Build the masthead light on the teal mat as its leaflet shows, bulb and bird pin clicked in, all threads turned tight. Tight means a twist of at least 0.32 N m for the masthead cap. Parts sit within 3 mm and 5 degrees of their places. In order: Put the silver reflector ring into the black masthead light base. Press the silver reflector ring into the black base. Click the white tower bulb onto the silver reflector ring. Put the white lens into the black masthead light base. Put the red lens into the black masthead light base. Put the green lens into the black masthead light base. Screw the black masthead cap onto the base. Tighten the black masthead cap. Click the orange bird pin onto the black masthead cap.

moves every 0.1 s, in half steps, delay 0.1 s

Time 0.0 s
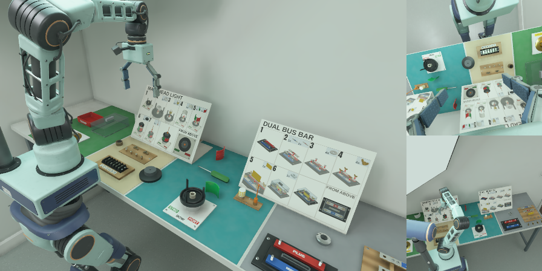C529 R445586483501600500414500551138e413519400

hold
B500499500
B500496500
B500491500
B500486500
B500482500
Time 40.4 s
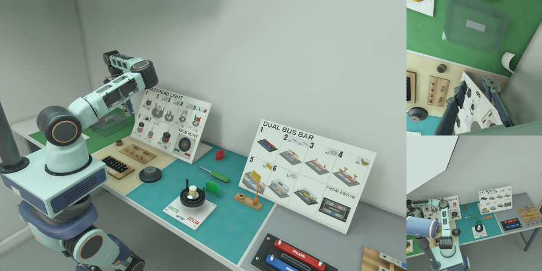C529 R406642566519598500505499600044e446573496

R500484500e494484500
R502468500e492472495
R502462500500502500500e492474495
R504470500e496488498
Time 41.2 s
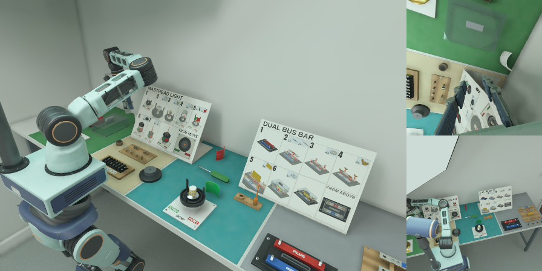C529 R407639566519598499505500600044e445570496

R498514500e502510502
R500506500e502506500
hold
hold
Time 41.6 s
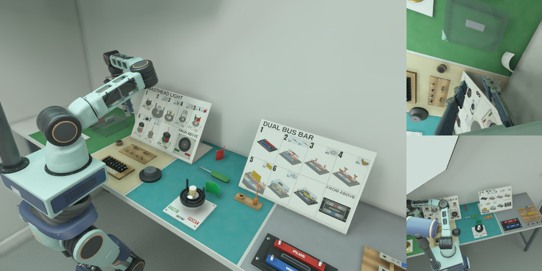C529 R407642566519598499505499600044e446573496

hold
R500486500
R502470500e494476496
R502466500e494476496
R500474500
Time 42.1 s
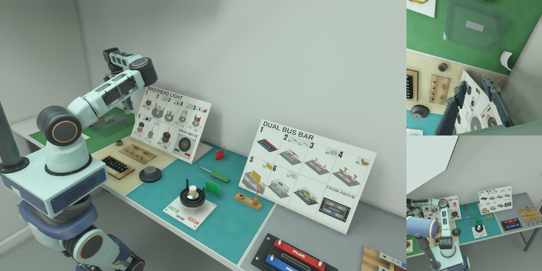C529 R407638566519598500505499600044e445570496

R498500502
R498526500500498500500e504518504
R500534500e506526506
R500526500e504518504
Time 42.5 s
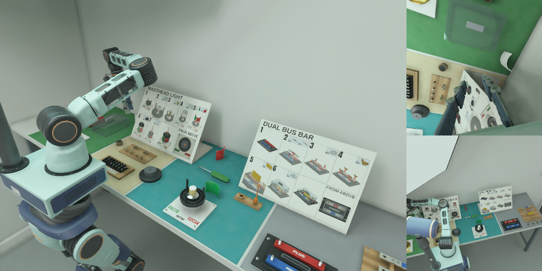C529 R407640566519598499505500600044e445570496

R500514500e504514502
R498506500e502508502
R500502500
hold
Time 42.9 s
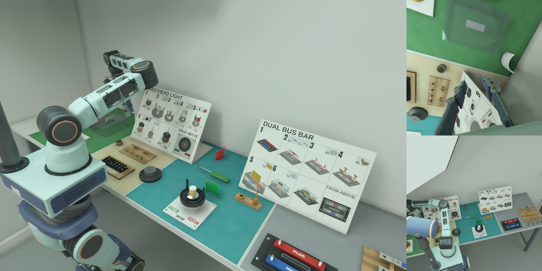C529 R407642566519598500505499600044e446574496

hold
hold
R499486488500500502500e503478488
R498470472500500504500e506450472
R498452452500500506500e509426455
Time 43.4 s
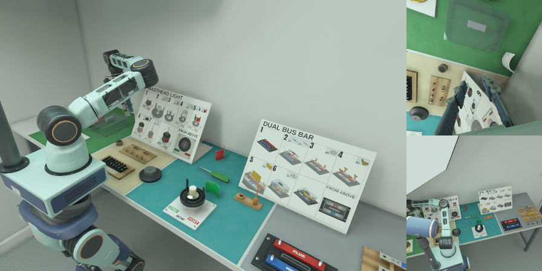C529 R406641564518598500505500600044e446572495

R497438438499500508500e518430441
R495428429499500508500e525448438
R493424427499500510500e527460438
R493424425499500510500e527464436
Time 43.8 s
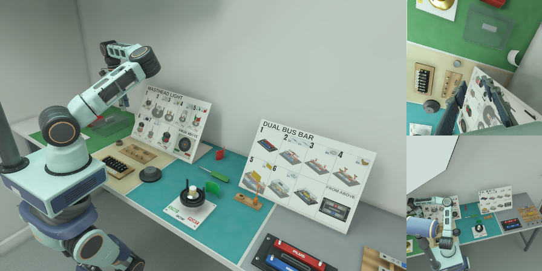C529 R405627551513599501504499600044e450558484

R493424425499502510500e523468437
R493426427497502510500e520474439
R495426427497500510500
R495428429497500508500e503456428
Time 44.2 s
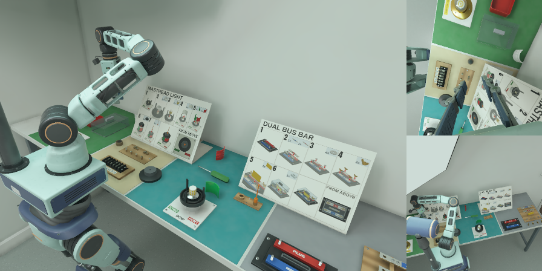C529 R404611535506600501505499600044e455551469

R495434435497500508500e497456432
R496448452498500506500e502476452
R499464466498500504500
R499480482
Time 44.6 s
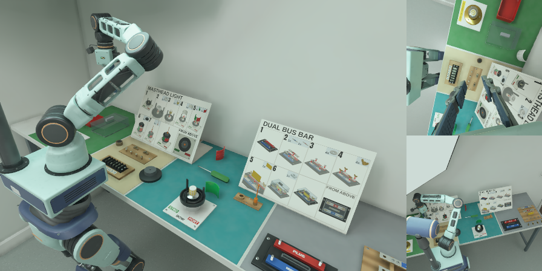C529 R403598522501600501505499600044e456543455

R499492492498500502500
hold
hold
hold
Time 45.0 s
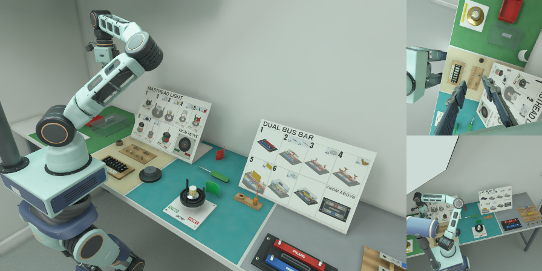C529 R403596520500600500505500600044e457542453

R500498500
R502492500502500500500
R506482498504502500500
R510474497506504500500e494484471
R510468495508504499500e489474461
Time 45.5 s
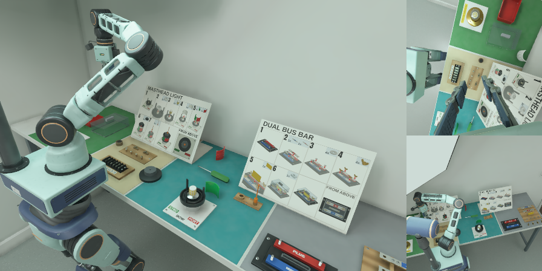C529 R403594520500600501505499600044e457542452

R510460495510504499500e483470457
R510452495510504499500e479468452
R511446491512506497500e474464448
R509442491512506495500e466460441
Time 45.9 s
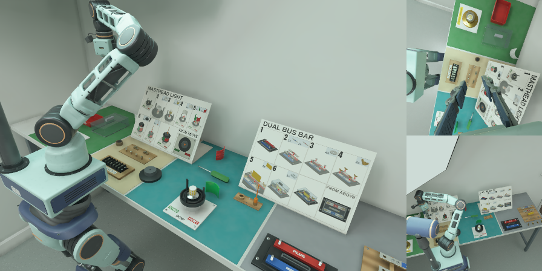C529 R406586519501600508508492599044e453536443

R505442488512506495500e456458441
R499442490513506493500e450458442
R495442490513504493500e442456446
R488446493511502491500e432456449
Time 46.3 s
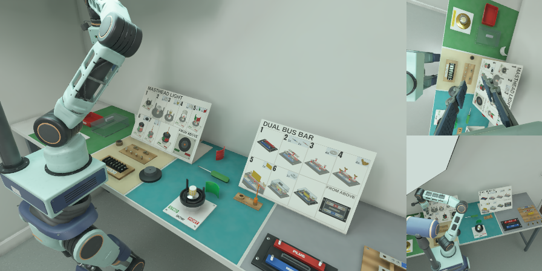C529 R407573517506598518512481597044e444527430

R484452497509502489500e421456456
R478460500507502488500e418460466
R473468506505502488500e414462476
R471478512503502490500e411466487
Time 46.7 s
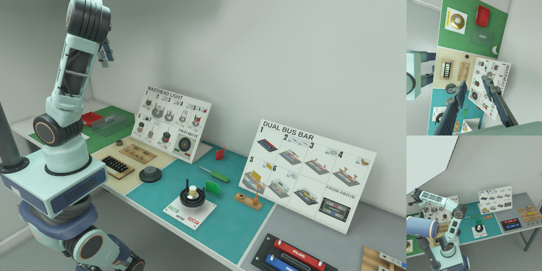C529 R403562516513596525512473596044e428517420

R468490520501500490500e410470499
R468502526499498490500e413474512
R455514543495496490500e414476528
R481506517498500498500e500500500 B500500500
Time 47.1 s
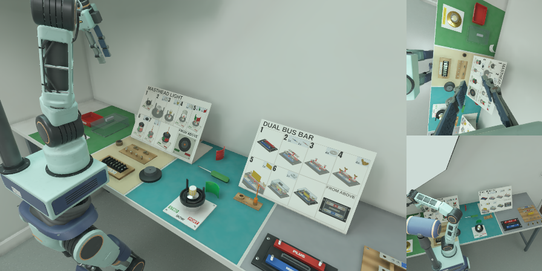C529 R401560517520595526512472595044e409511419

B500500500
R481506517498500498500
hold
hold
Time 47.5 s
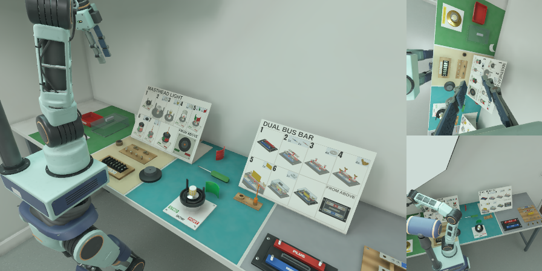C529 R400560517520595526512472595044e410511418

R489506515498500498500
R489508509
R488512503
R488514497
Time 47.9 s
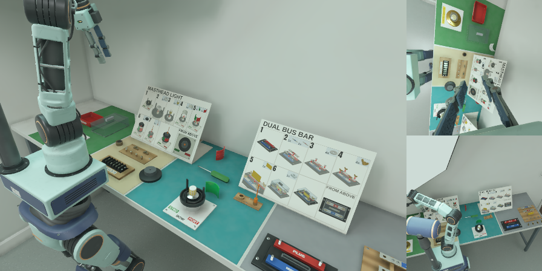C529 R401560517520595525513472595044e410511418

R496508494
hold
hold
hold
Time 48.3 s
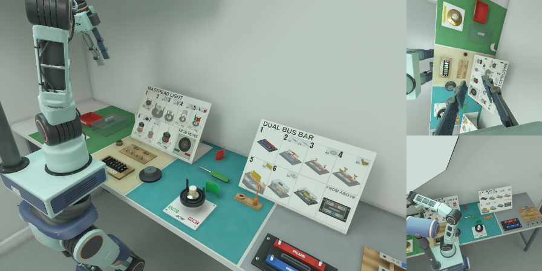C529 R399562516521595525512472595044e411512416

R500502500
R502516496498500502500
R504536494496500504500
R509560493492498503500
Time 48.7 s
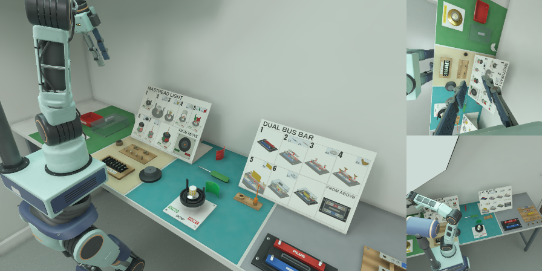C529 R399563515520595524512473595044e411512416

R513578489490498505500e508502499
R513592485489498507500e510502501
R513596485489498509500e504500502
R515596485487498507500e497498510
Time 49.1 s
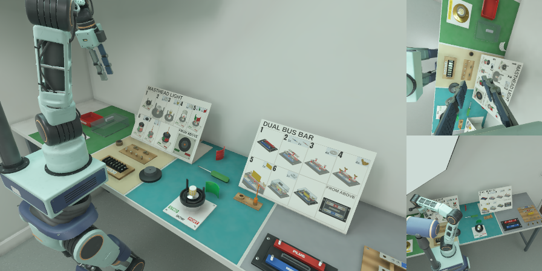C529 R402579513517597518512480597044e412512416

R513596485487498507500e493496518
R513596485487498507500e486494523
R513594485489498507500
R513588485489496507500
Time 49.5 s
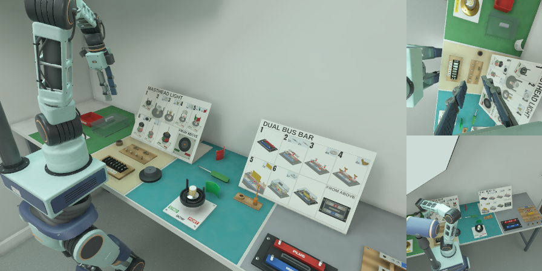C529 R405601510511599508512490599044e410511420

R511578487490498505500
R509562491492498503500
R506544494496498504500
R504522496
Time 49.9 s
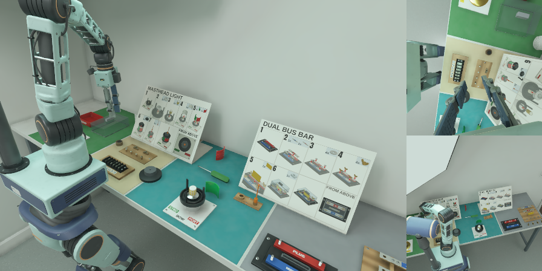C529 R408618508507600500510499600044e402509429

R502508498
R500502500500500500500
R500500500
hold
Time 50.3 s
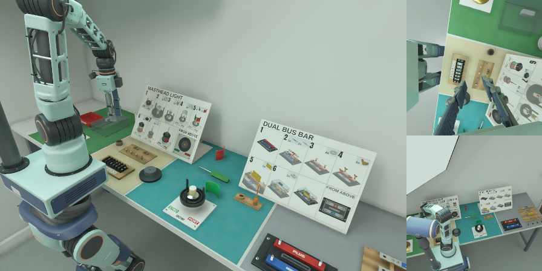C529 R408621507505600500509500600044e400509430

hold
R500500502
R502498506500500498500
R503492514502500494500
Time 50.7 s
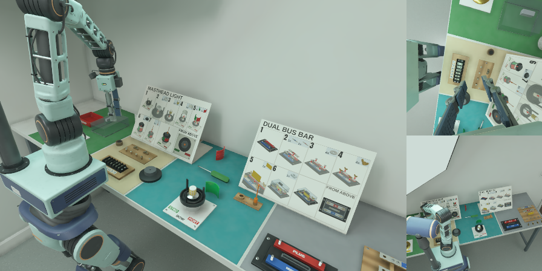C529 R408621507505600500509500600044e400509431

R504488524503500490500
R505488536503502488500
R503488544503502488500
R502490552505500486500
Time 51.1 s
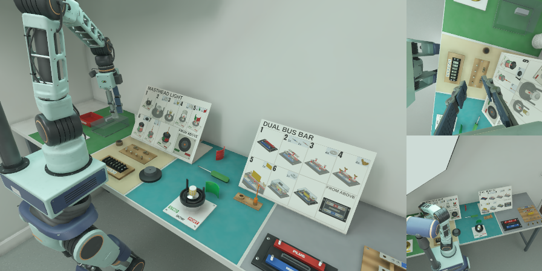C529 R409619512512599501510497599044e396508434

R500498556503500486500e456502549
R494508560501500488500e462506559
R491520566499498490500e469512574
R485532565498498494500e478516575
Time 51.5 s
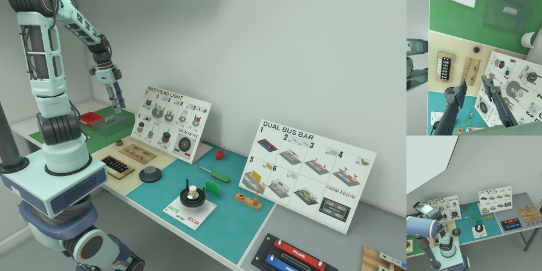C529 R409619524521598503510495599044e387509444

R482536557498498498500e491520570
R480542551498498502500e501522566
R479546547498500504500e509522563
R479544541497500508500e516522555
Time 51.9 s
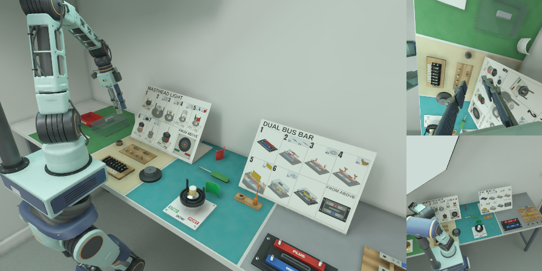C529 R405627536523597500508498600044e384513460

R479538535499500508500e519520545
R482532529499502508500e519516536
R487524519499502508500e516512525
R493516512e511506515
